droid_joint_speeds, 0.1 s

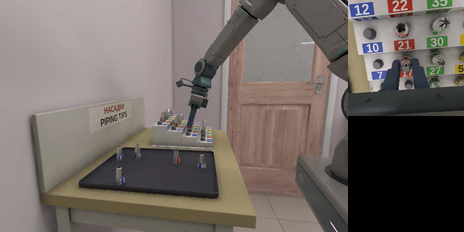R joints 44 30 11 105 9 35 -50, 520 -282 78, 26 4 -97, 14 -99 -1, 20. Torso joints 527. Camera 336 484 233, 31 -94 -16, -95 -32 -1

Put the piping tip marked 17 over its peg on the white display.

[-0.02, 0.04, 0.00, 0.04, 0.00, -0.09, 0.00, 0.86, 0.000]
